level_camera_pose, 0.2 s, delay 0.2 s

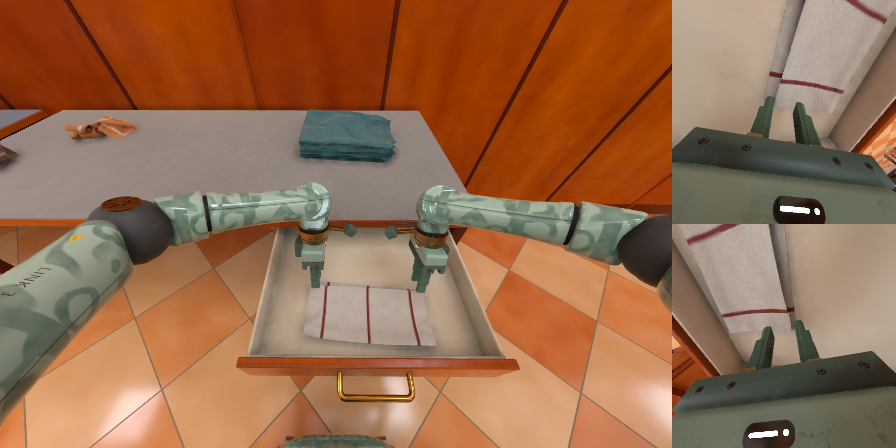R 208 516 270, -1 94 -34, 2 34 94, 30. L -50 517 281, -1 94 -33, -1 -33 -94, 28. Base. Head 0 48. Camera 1213, 0 74 67, 100 0 0
R552629317499594466502534594030 L487629320499594467499467406028 B500500500 E500500

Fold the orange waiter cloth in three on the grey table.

R552620316499597477501523597034 L487619319499598479499479402035
